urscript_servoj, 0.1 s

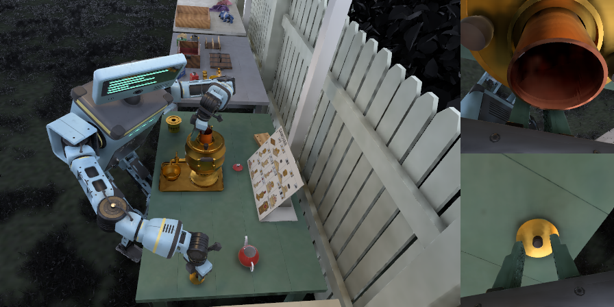R joints 110 28 -94 51 -92 76 -51, 662 -287 37, 0 0 -100, 97 -26 0, 34. L joints 124 49 -74 128 121 -94 -62, 331 155 281, -28 -20 -94, 57 -82 0, 16. Torso joints 350. Base. Camera 942 -732 1155, -31 68 -67, 87 49 9
servoj([1.9159, 0.4843, -1.6448, 0.8908, -1.6057, 1.3292, -0.8934]) # right
rq_move(176) # right
servoj([2.1619, 0.8603, -1.2922, 2.2345, 2.1136, -1.6357, -1.0860]) # left
rq_move(218) # left
set_torso([0.350])
set_base([0.000, 0.000, 0.0000])

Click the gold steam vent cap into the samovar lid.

servoj([1.9004, 0.4775, -1.6457, 0.8759, -1.6093, 1.3119, -0.8996]) # right
servoj([2.1585, 0.8609, -1.2951, 2.2361, 2.1085, -1.6343, -1.0870]) # left
rq_move(255) # left
set_base([0.000, 0.000, 0.0003])
